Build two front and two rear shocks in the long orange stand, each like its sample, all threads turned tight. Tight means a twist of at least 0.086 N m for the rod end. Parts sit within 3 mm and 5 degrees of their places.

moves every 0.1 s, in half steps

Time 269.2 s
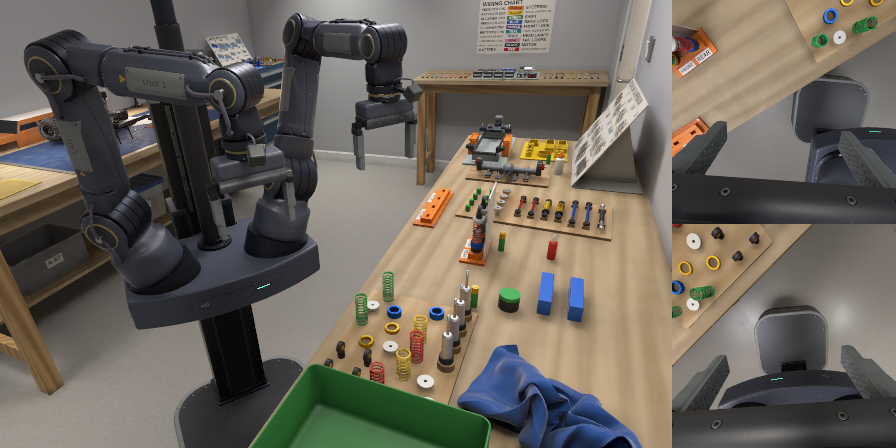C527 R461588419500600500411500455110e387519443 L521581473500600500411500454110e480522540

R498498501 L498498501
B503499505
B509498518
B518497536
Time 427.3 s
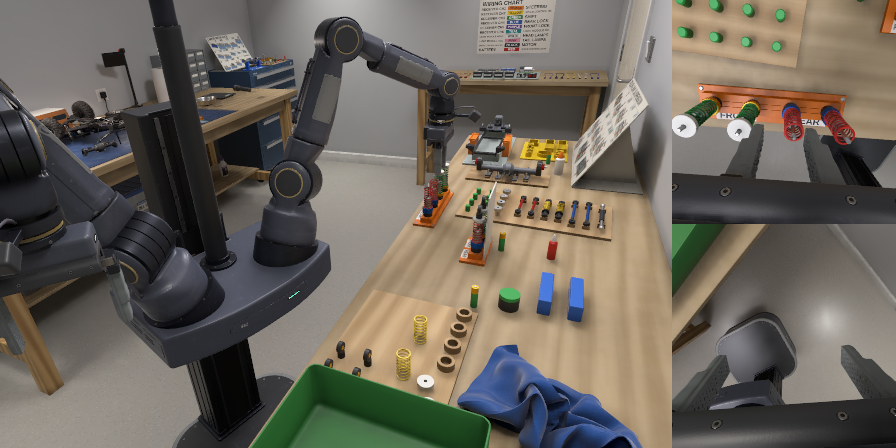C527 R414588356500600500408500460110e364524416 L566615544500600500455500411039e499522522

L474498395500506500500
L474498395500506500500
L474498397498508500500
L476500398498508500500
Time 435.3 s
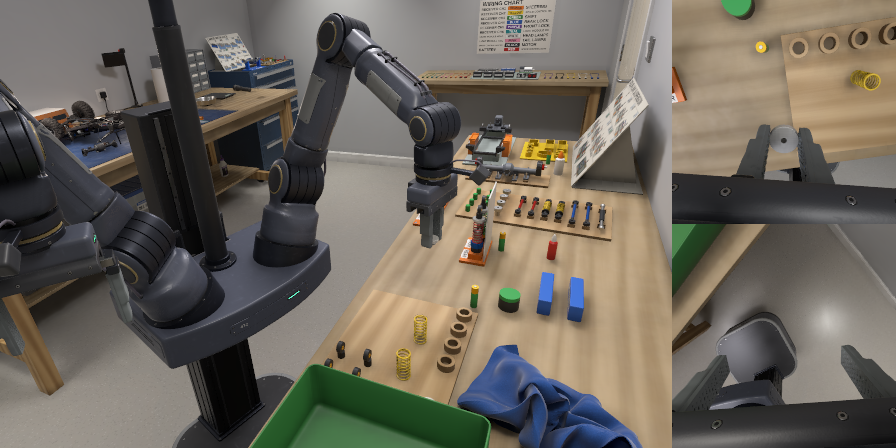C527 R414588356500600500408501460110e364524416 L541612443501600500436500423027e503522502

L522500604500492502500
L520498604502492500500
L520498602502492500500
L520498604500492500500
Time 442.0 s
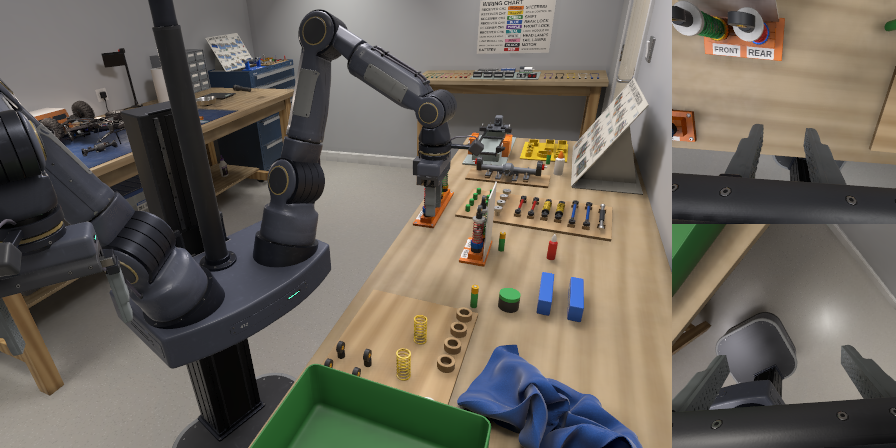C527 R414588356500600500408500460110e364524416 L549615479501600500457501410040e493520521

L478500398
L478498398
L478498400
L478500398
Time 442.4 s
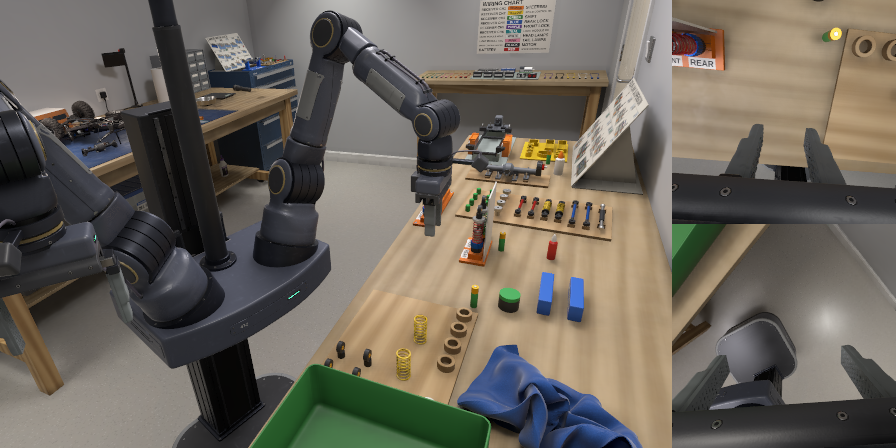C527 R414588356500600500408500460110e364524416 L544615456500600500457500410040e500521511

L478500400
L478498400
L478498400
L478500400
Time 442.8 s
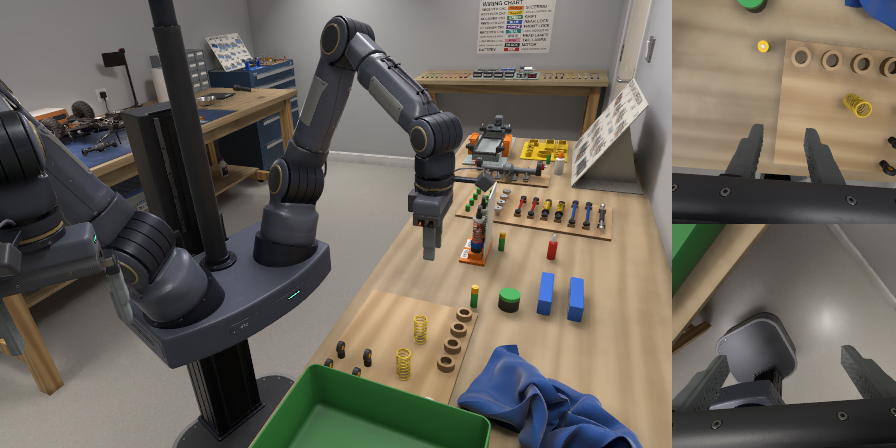C527 R414588356500600500408500460110e364524416 L539615433500600500457500410040e505524496

L478500400
L478498402
L476498402
L478500400
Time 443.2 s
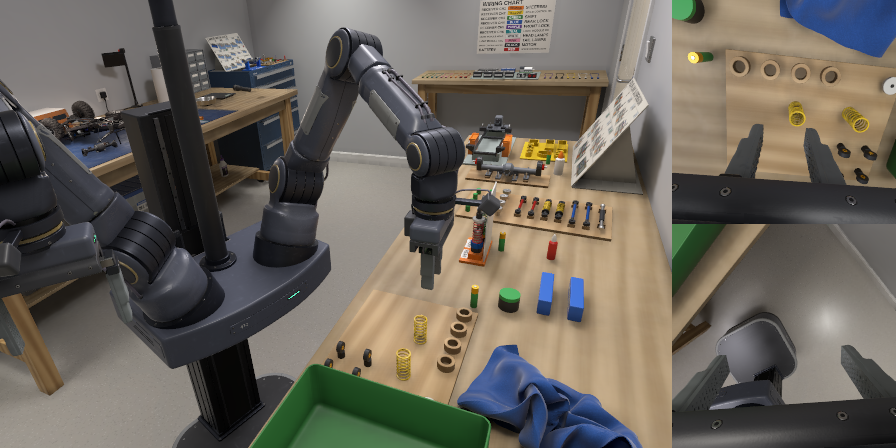C527 R414588356500600500408500460110e364524416 L534615410500600500457500410040e507529478

L480500402
L478504398
L478510400
L480524406
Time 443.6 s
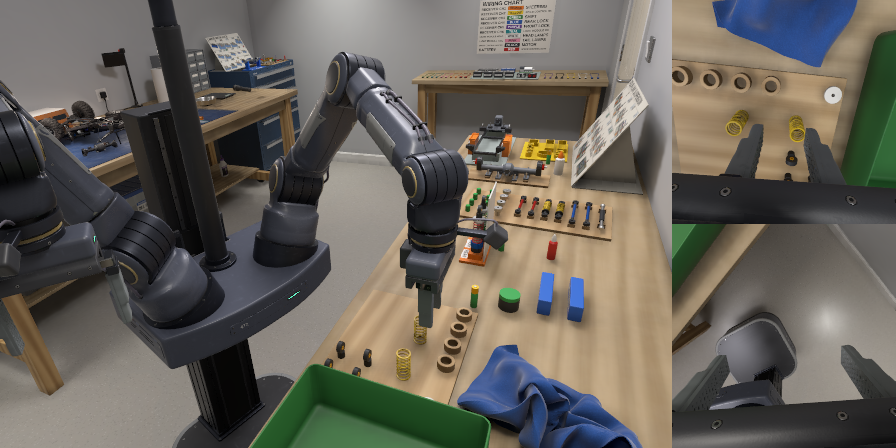C527 R414588356500600500408501460110e364524416 L529616387500600500457500410040e506538459

L482538414
L485552434
L489560456
L496550480
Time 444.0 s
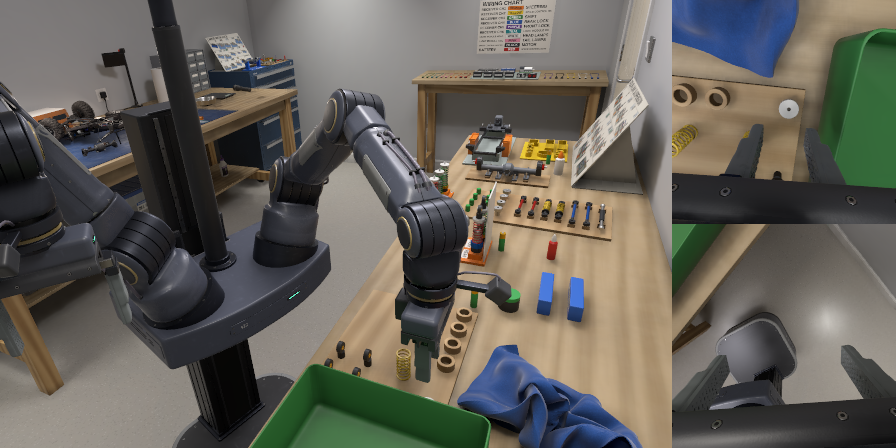C527 R414588355500600500408501460110e364524416 L526627371500600500457500410040e505551445

L500534494
L500516502
L500504504
hold
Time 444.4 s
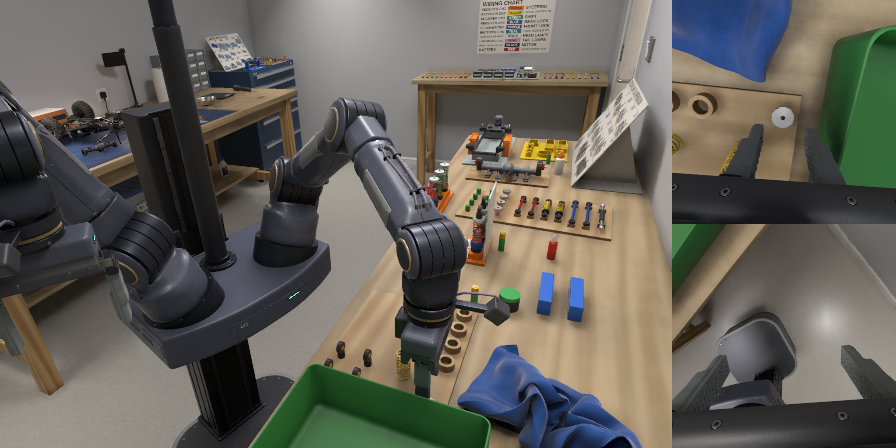C527 R414588356500600500408501460110e364524416 L526632370500600500457500410040e505553443

hold
L500498502
hold
L500506502
L502518504500500502500
L502534506
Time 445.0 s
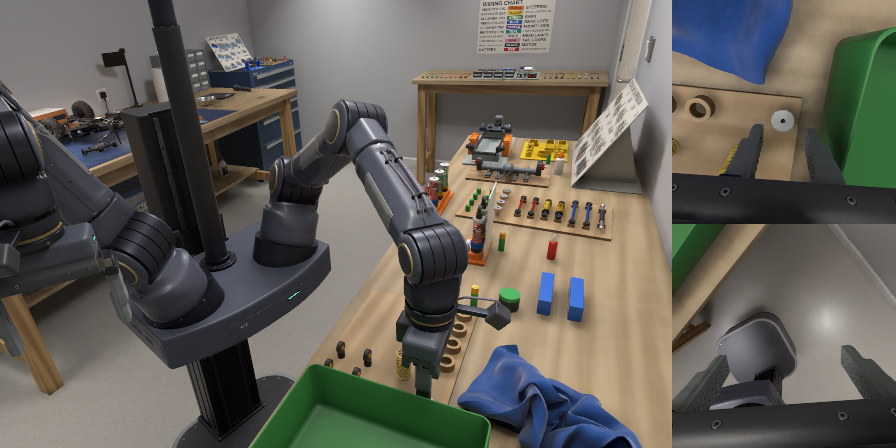C527 R414588356500600500408501460110e364524416 L526635370500600500457500410040e506553443

L500548504
L500546502
L500536504
L500522504
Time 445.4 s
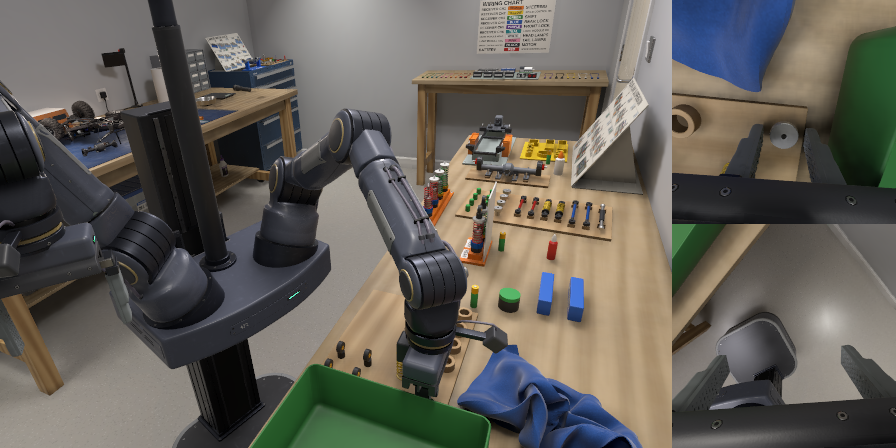C527 R414588356500600500408501460110e364524416 L526645371499600500457500410040e507557441

L500510502
L500504502
hold
L500498502500502500494
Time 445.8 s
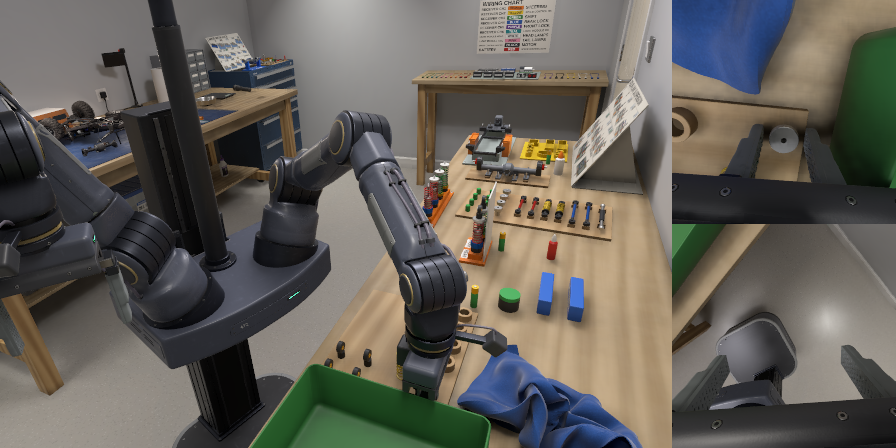C527 R414588356500600500408501460110e364524416 L526646371500600500456500410040e507558441

hold
hold
hold
L500498502500500500494
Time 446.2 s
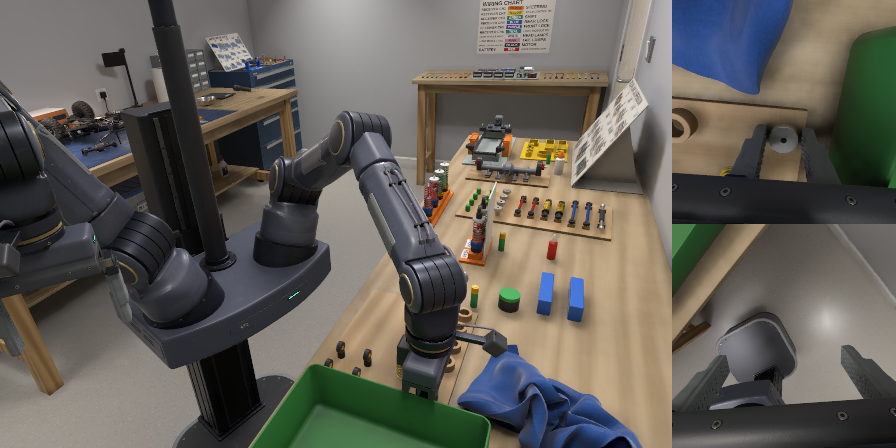C527 R414588356500600500408501460110e364524416 L526646371500600500456500410031e507558441

L500498502500500500494
L500498504500500500494
L500500504500500500494
hold
L500500502500500500494
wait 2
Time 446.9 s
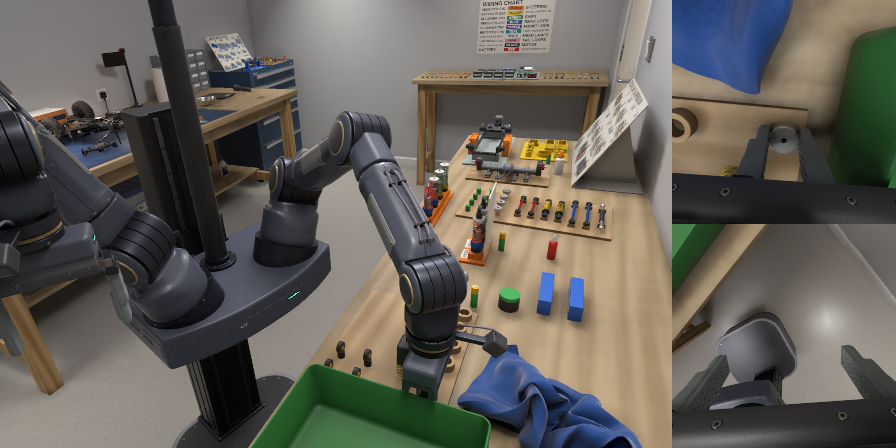C527 R414588356500600500408501460110e364524416 L526646371500600501456500410027e507558441

L500480502
L500458504
L502432510
L504414520
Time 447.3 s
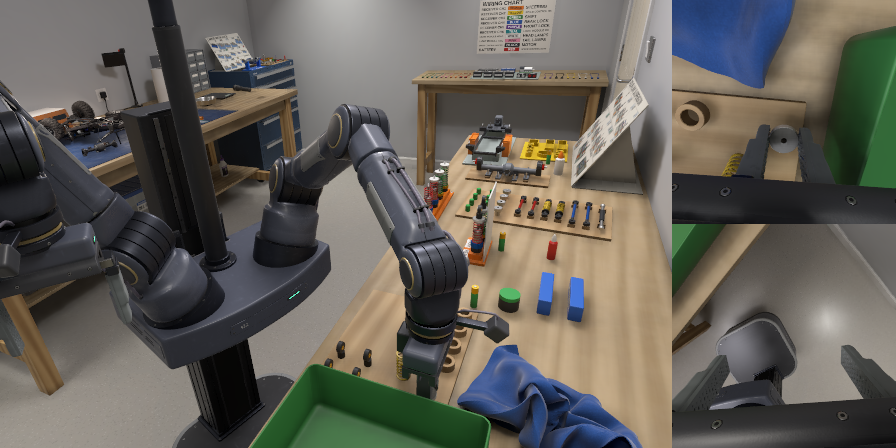C527 R414588356500600500408501460110e364524416 L526637371500600500456500410027e506554443

L505410540
L509414560
L515426578
L518442592500498500500
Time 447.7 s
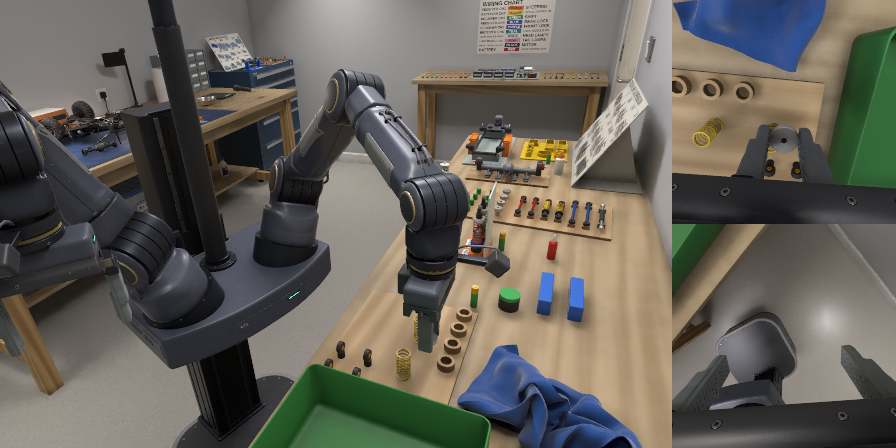C527 R414588356500600500408501460110e364524416 L528619383500600500456500410027e506541456

L518460602
L518472604
L520480606
L520488608
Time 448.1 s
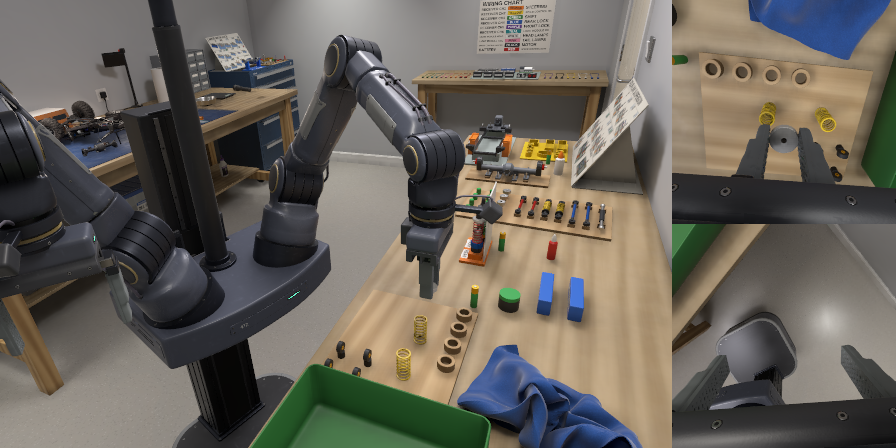C527 R414588356500600501408501460110e364524416 L532613405500600500457500410027e506529475

L520494610
L520498608
L520498606
L518498606
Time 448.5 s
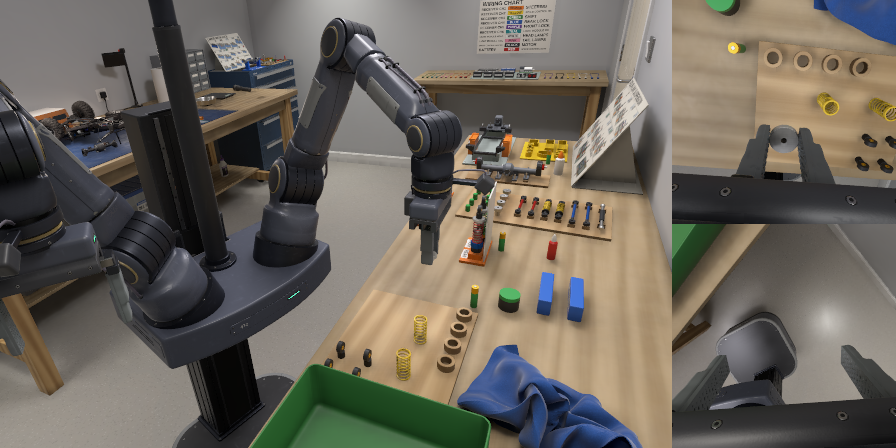C527 R414588356500600500408501460110e364524416 L537612429500600500456500410027e504523494

L518498608
L520500610
L520500606
L518498604
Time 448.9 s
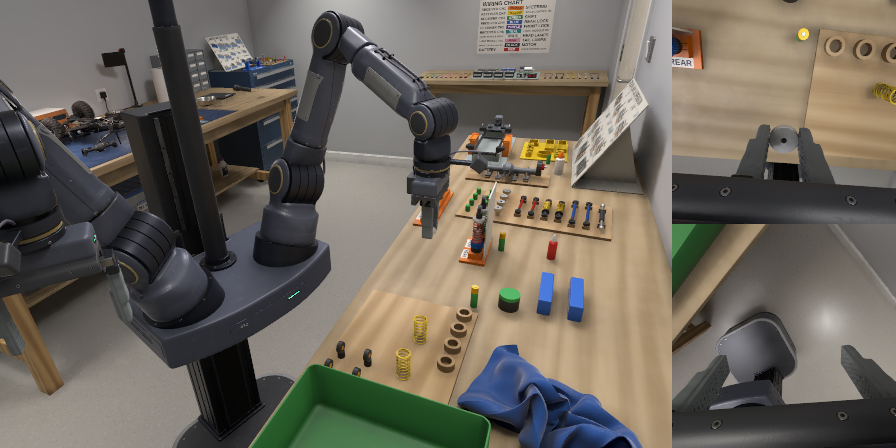C527 R414588356500600500408501460110e364524416 L541612453500600500456500410027e499521510

L518498606
L518498606
L518498606
L518500608
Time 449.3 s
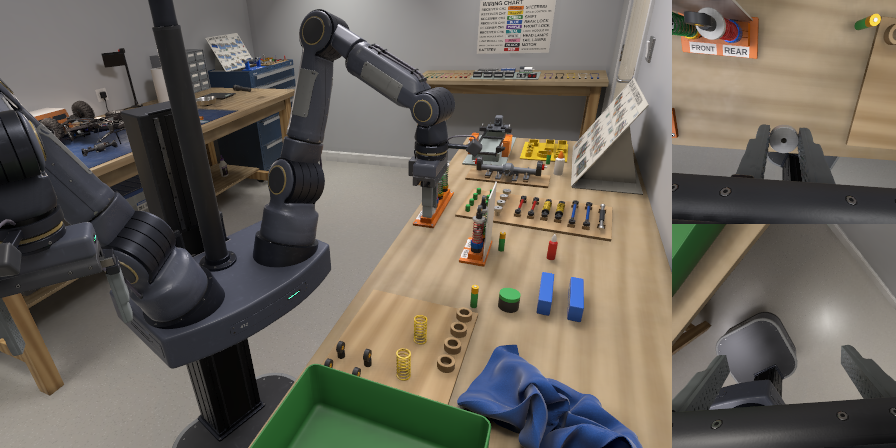C527 R414588356500600500408501460110e364524416 L546612476500600500456499410027e492520522

L520500608
L520500608
L518498606
L518498608
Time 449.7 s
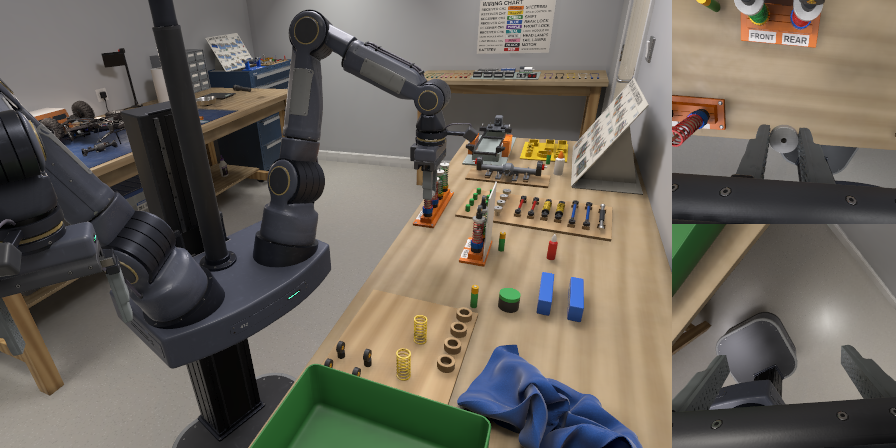C527 R414588356500600500408501460110e364524416 L550612500500600499457499410027e485520528

L518500606
L520500604
L518498596
L516498586
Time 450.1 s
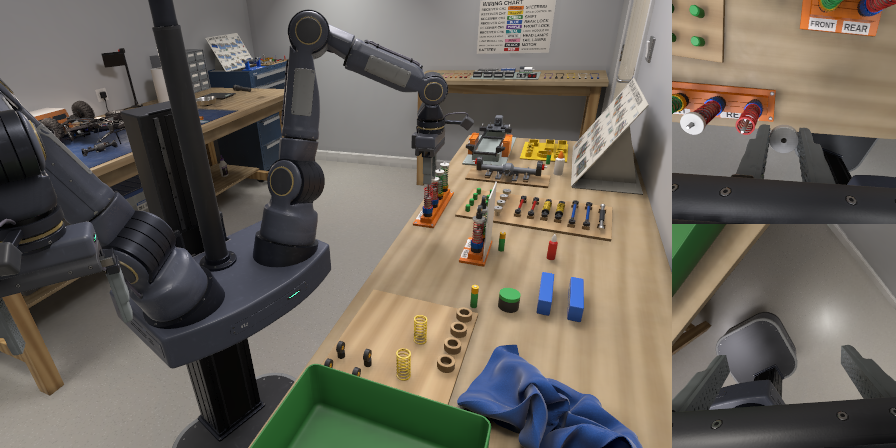C527 R414588356500600500408501460110e364524416 L554612522500600500457499410027e484520528

L511500564
L507500540
L502498518
L500498504
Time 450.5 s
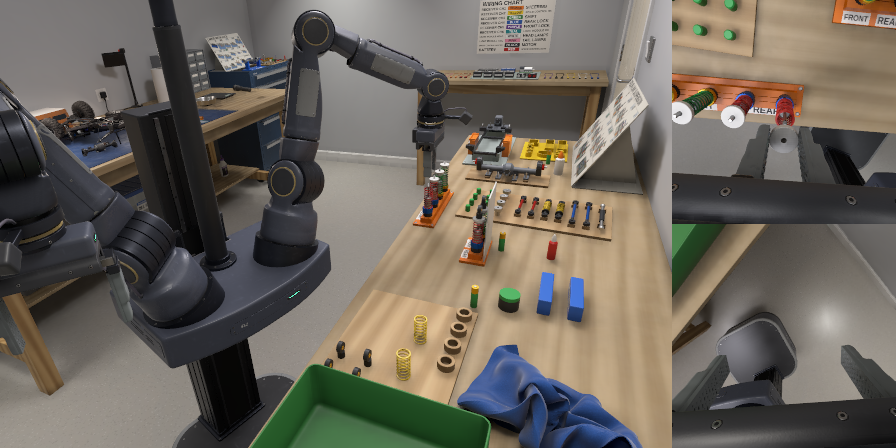C527 R414588356500600500408500460110e364524416 L556612532500600500457500410027e486520527

hold
hold
L498512498
L498526498
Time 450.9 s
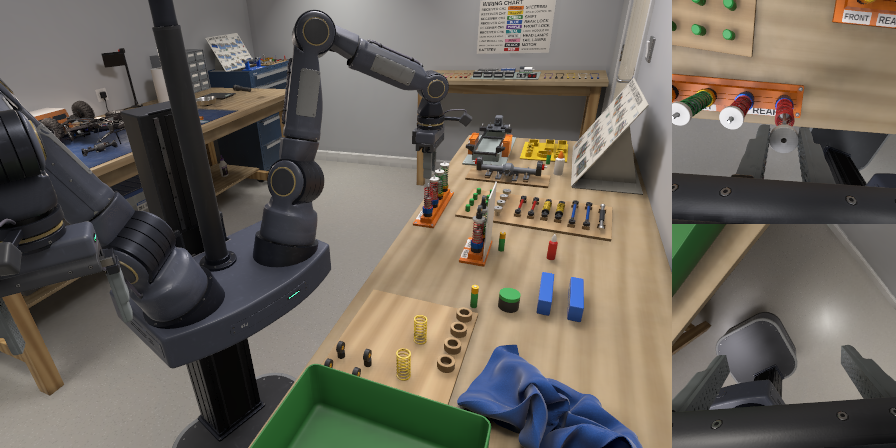C527 R414588356500600500408501460110e364524416 L556614532500600500456500410027e486520526

L498530500
L498528500
L498528500
L498528500
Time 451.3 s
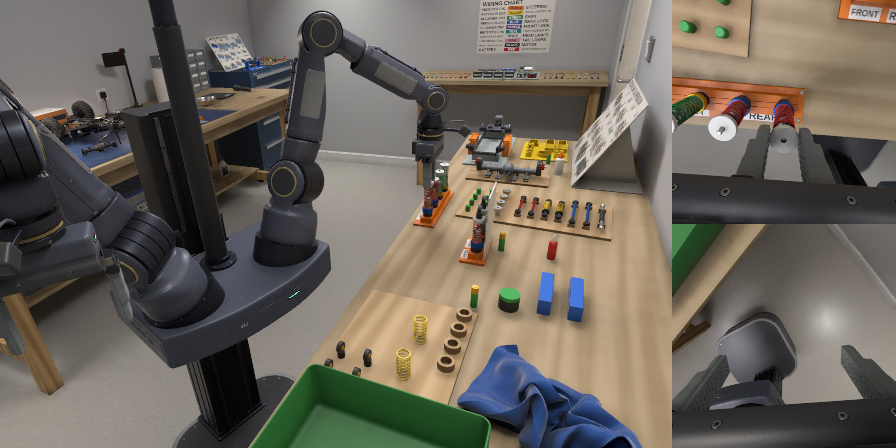C527 R414588356500600500408500460110e364524416 L556621532500600500457500410027e490520525

L498520500
L500512500
L500506502
hold
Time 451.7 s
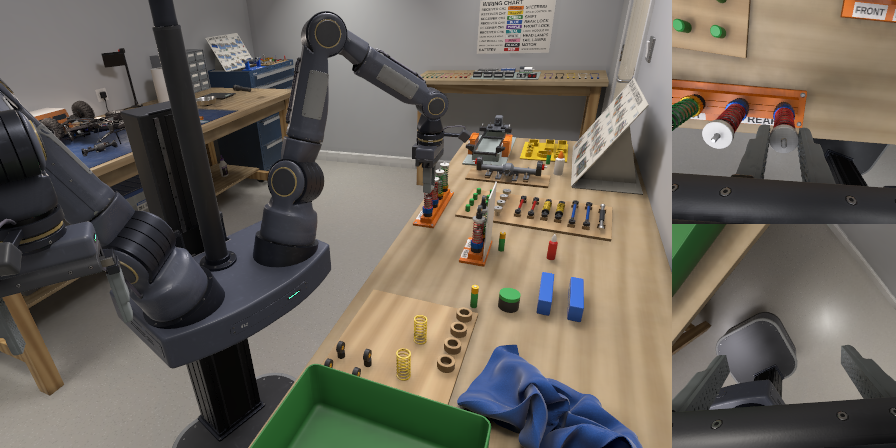C527 R414588356500600500408500460110e364524416 L556623532500600500457500410027e492521523

hold
L498498500500500500510
L498498500500500500509
hold
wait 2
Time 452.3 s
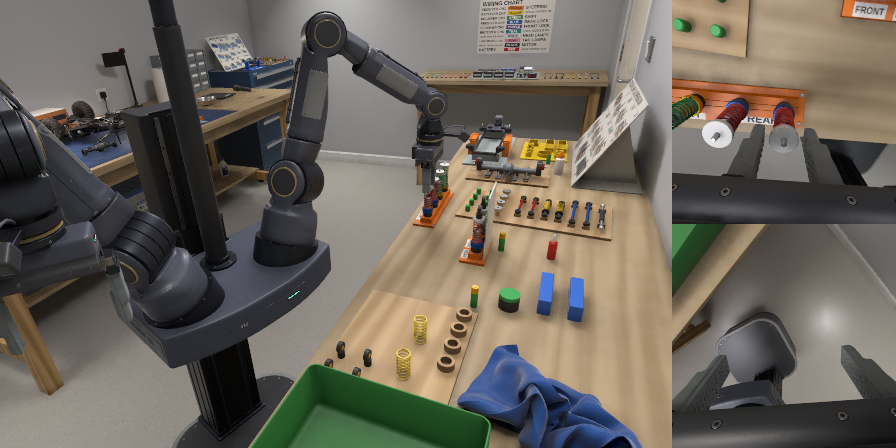C527 R414588356500600500408500460110e364524416 L556623532500600500457500410037e492520524

hold
hold
hold
L500482500
L498466500500500498494
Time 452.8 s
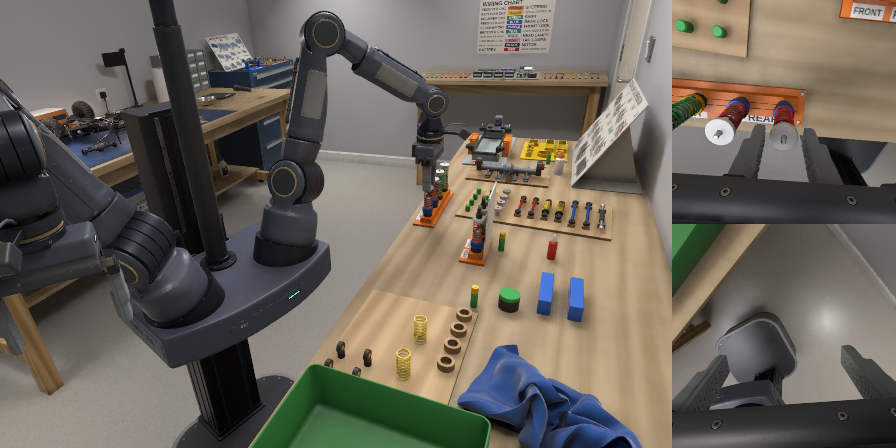C527 R414588356500600500408500460110e364524416 L556621532500600500457500410030e491520524

L496464492
L492472478500500500494
L487482452500496502500
L479490428500490500500
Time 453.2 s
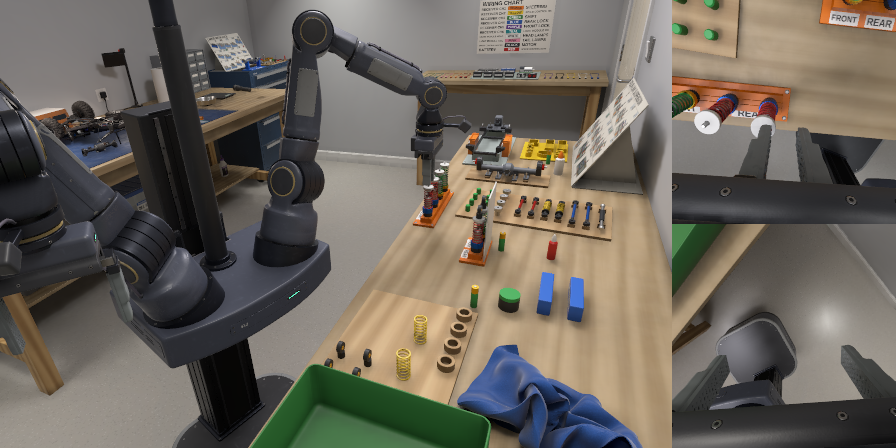C527 R414588356500600500408500460110e364524416 L554615524500600500459500409024e485520527

L474496411500480500500
L472498401500472500500
L472498397498468500500
L472498399498464500500
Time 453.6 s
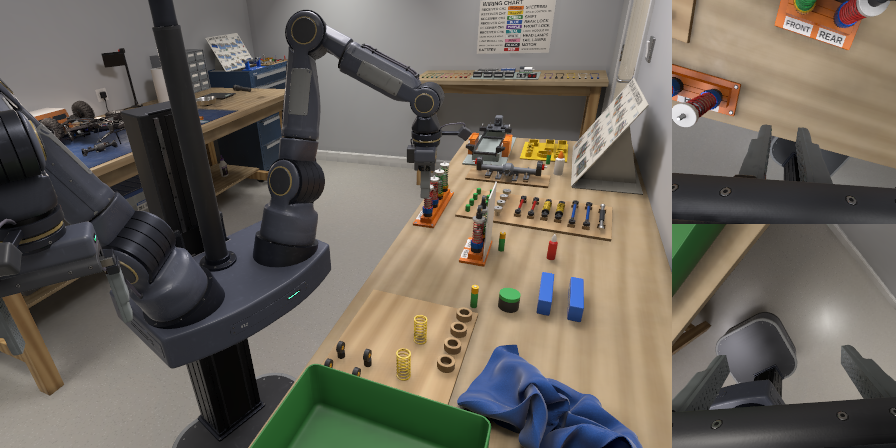C527 R414588356500600500408500460110e364524416 L548615502501600500479500402024e483520529

L470500399500464500500
L470500399500464500500
L470500397498464500500
L468500401498464502500
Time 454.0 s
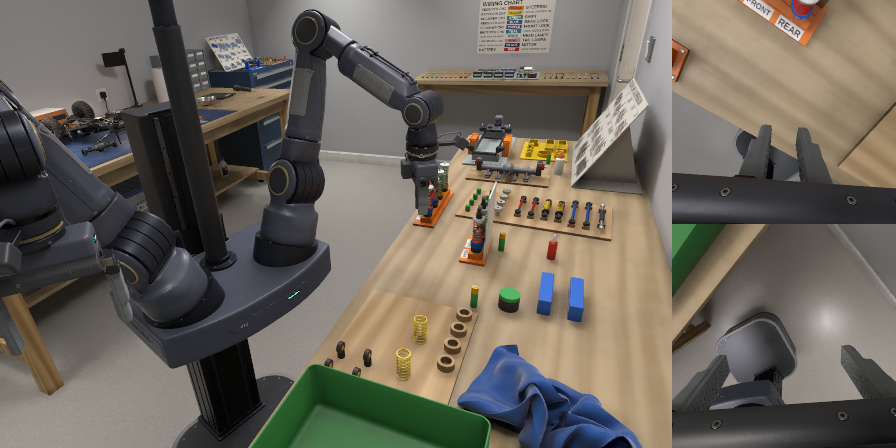C527 R414588356500600500408500460110e364524416 L541615480501600501506501400024e488520526

L464500403498464502500
L460498403498464500500
L454498407498466500500
L448500409498464500500
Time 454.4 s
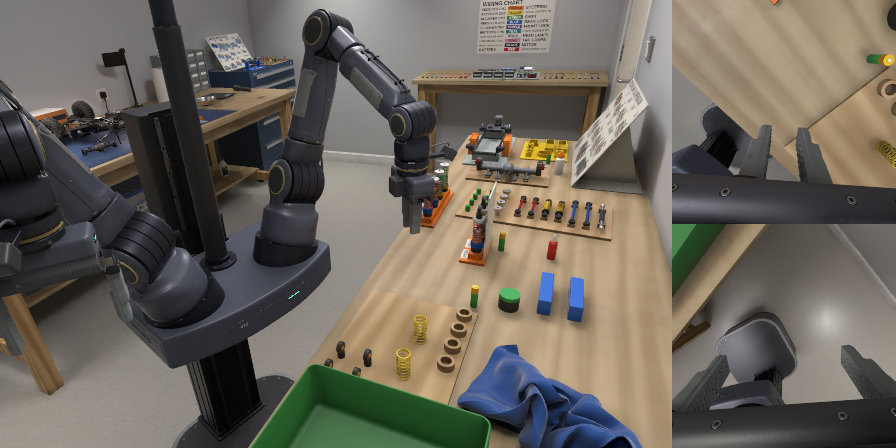C527 R414588356500600500408500460110e364524416 L532615458500600500532500405024e495520518

L446500413498464500500
L442498415500466500500
L440498417500464500500
L438500415498464500500
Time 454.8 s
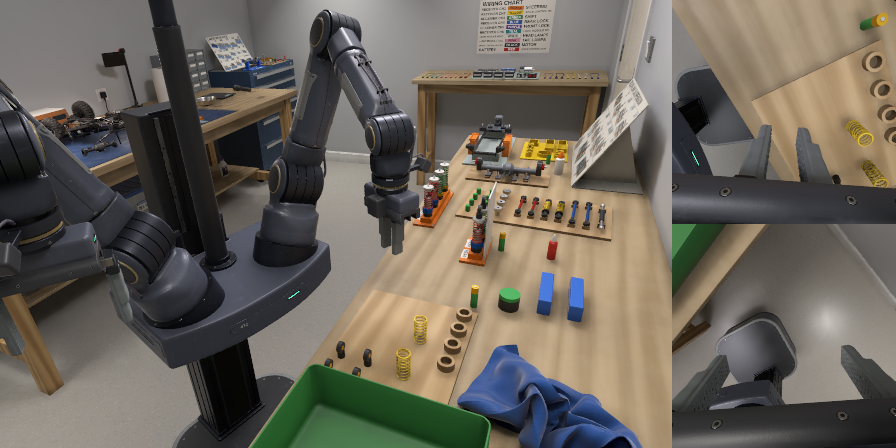C527 R414588356500600500408500460110e364524416 L519615439500600501556500417024e499520507

L440500417498466500500
L436500415498464500500
L438500415498464500500
L440502417498464500500
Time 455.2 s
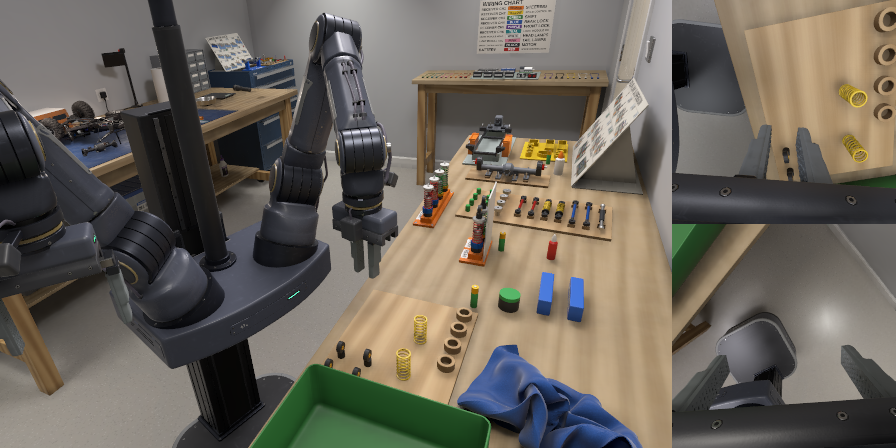C527 R414588356500600500408500460110e364524416 L505615420501600500576500435024e499521491

L440512419500466500500
L441524423500468500500
L453540437498476500500
L467550457498486500500
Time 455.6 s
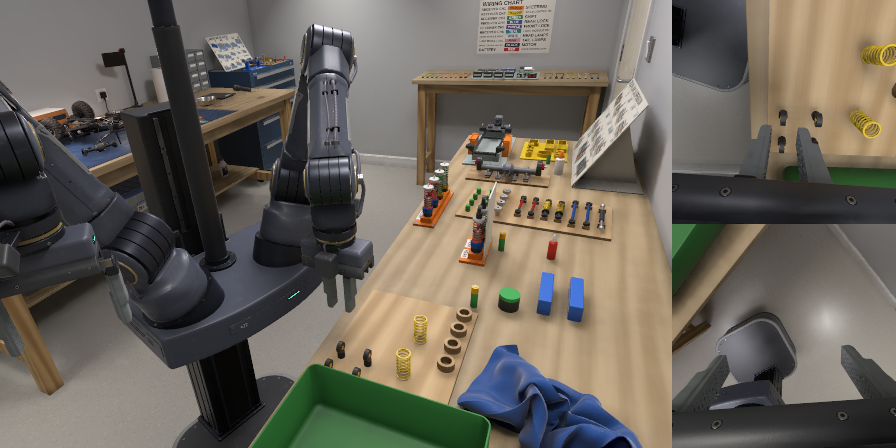C527 R414588355500600500408501460110e364524416 L494622404501600501588500452024e495525474

L482546478498492500500
L494532494
L500516502
hold
